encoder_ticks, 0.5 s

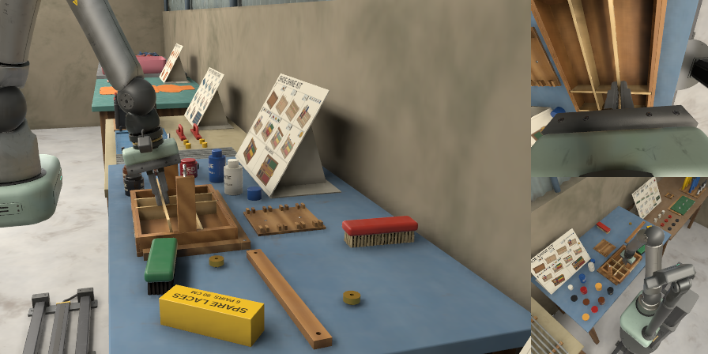R joints 43 20 12 136 5 16 53, 372 -183 63, 18 0 -98, -98 0 -18, 4. Torso joints 517. Base. Camera 289 -1325 441, 25 93 -28, 96 -26 0
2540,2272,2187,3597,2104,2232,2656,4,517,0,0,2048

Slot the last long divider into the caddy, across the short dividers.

2414,2302,2091,3536,2024,2339,2769,0,517,0,0,2048
